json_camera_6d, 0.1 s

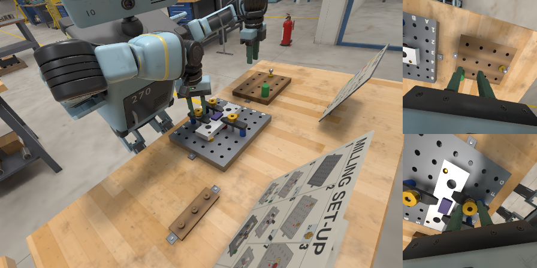R -11 -84 723, 14 73 67, -99 10 10, 32. L 210 -310 826, 14 74 66, 65 -57 50, 34. Base. Camera 508, -15 -74 -65
{"right": {"position": [-0.011, -0.084, 0.723], "rotation": [-0.003, 0.677, -0.736, -0.990, 0.102, 0.098], "gripper": 0.032}, "left": {"position": [0.210, -0.310, 0.826], "rotation": [-0.745, -0.363, 0.560, 0.653, -0.570, 0.499], "gripper": 0.034}, "base": [0.000, 0.000, 0.000]}

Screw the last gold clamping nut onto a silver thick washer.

{"right": {"position": [-0.011, -0.082, 0.723], "rotation": [-0.016, 0.672, -0.740, -0.992, 0.084, 0.098], "gripper": 0.021}, "left": {"position": [0.211, -0.309, 0.825], "rotation": [-0.745, -0.363, 0.560, 0.653, -0.570, 0.499], "gripper": 0.034}, "base": [0.000, 0.000, 0.000]}
